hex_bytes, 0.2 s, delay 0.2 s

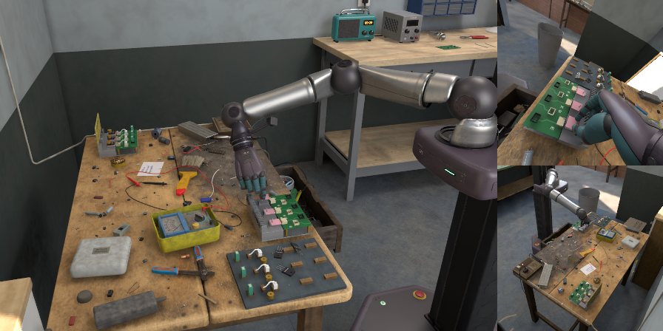R 32 646 1082, 22 98 4, 16 0 -99, 1, tips 15 35 124, 17 57 126, 7 44 68, -10 41 60, -21 40 55. Base. Camera 714, 0 46 89, 100 1 0

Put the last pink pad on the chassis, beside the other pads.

7F97FD82B800800800FFF800800800800800800800800800800800800800800800800800800
